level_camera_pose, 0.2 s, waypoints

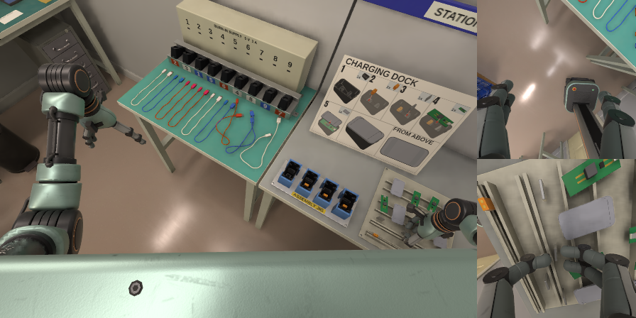R 571 817 157, 0 100 0, 69 0 72, 14, tips 0 -16 129, 12 13 130, -12 17 131. L -367 595 383, 0 100 0, 100 0 1, 126, tips 0 75 145, 12 -74 147, -12 -74 147. Base. Camera 1645, 0 88 47, 100 0 0
R643704289500600500569500572014t500500500i500500500m500500500 L408649346500600500600500501126t500500500i500500500m500500500 B500500500

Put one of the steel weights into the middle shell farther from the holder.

R643706289500600500569500572013t500500501
